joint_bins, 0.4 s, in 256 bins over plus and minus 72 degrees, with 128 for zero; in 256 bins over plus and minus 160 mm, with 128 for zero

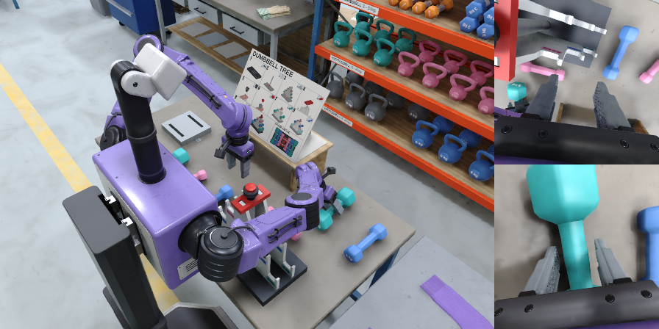R joints 77 4 65 47 -96 -82 -108, 661 -142 31, 37 -43 -82, 10 -86 50, 50. L joints 134 27 66 122 -32 -84 111, 346 40 312, 0 0 -100, -10 99 0, 50. Torso joints 819. Base. Camera -186 -661 1181, 45 56 -70, 77 -64 -1

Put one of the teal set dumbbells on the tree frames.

128 128 128 128 128 128 128 40 128 128 128 128 128 128 128 137 128 128 128 128
